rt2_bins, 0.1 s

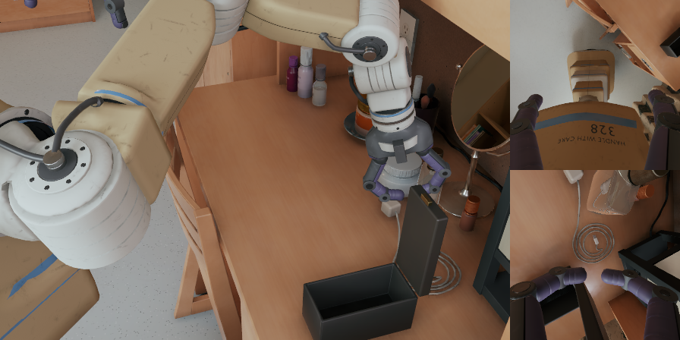R 481 -470 149, 14 -26 -95, 35 -89 30, 15, tips 0 -17 129, 0 15 130. L 279 -50 452, 0 0 -100, 0 -100 0, 126, tips 0 75 146, 0 -74 147. Camera -224 -592 720, 70 39 -60, 48 -88 -2

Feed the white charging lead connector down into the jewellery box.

0 129 127 118 126 135 140 222 128 128 128 128 128 128 128 128 128 128 128 128 0 128 128 128 128 128 128
